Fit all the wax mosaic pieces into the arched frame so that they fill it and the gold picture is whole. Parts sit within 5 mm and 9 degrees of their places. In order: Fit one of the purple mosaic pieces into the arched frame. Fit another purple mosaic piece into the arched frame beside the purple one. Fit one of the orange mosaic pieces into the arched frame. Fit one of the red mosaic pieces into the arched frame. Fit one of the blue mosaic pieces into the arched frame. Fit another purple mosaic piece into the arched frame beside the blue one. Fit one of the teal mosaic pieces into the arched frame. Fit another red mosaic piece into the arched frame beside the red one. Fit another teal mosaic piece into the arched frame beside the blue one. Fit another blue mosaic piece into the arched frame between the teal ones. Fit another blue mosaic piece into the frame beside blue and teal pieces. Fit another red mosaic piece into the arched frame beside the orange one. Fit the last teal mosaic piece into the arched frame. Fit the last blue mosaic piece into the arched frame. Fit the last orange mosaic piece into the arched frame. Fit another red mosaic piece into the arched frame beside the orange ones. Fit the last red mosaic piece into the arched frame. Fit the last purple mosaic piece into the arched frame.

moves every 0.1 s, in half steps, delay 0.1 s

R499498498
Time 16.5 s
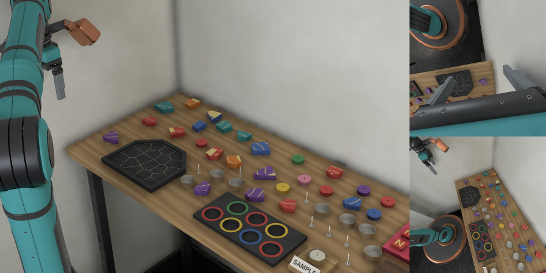C532 R393688607500600500427500568110

R506498499
R519498501
R551508506
R588520511
R626542514
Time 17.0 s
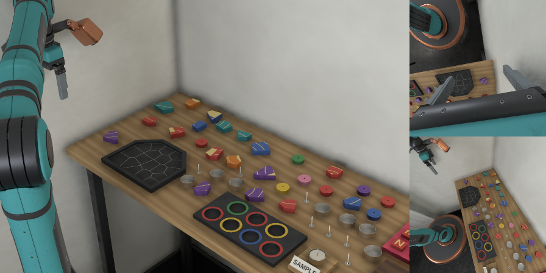C532 R395689607500600500427500568110

R651560509
R665576502
R671584492
R665578481
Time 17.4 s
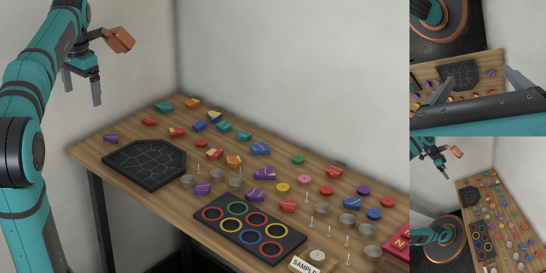C532 R418697610499600500427499568110

R654564474
R624540474
R588522477
R550508484
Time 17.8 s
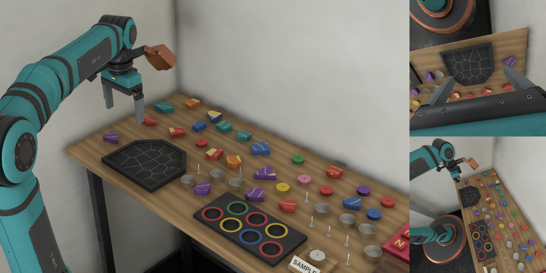C532 R443709607499600500427499568110

hold
R507498496
hold
hold
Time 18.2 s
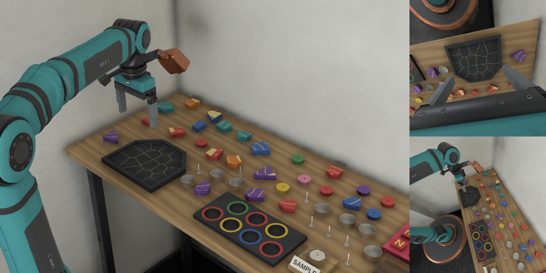C532 R450710605499600500427500568110

hold
hold
hold
R498496496
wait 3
R501498497500500500460
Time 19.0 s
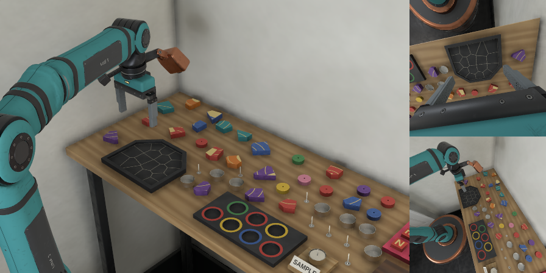C532 R450710605500600500427500568110

R509500491500506500460
R521502480500512500460
R549516460500528500473
R574536439500542500500
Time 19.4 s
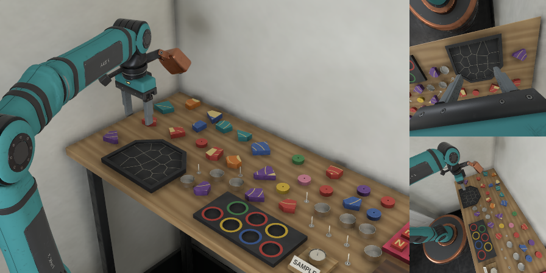C532 R451710604500600500429500570062

R599566422500558500500
R612588412499566498500
R620604406499570498500
R621608405499570498500
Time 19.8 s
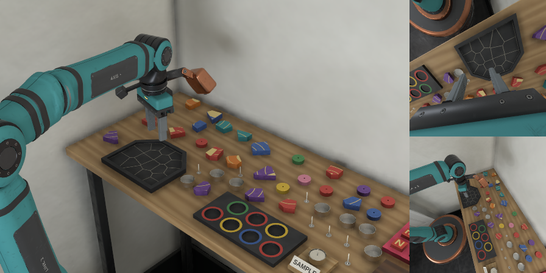C532 R465719593499600500451499587051

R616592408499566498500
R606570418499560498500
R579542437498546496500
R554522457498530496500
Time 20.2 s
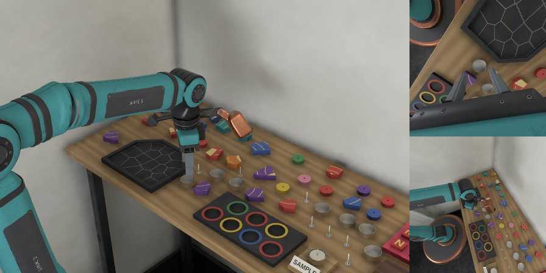C532 R484735579499600501488499599051

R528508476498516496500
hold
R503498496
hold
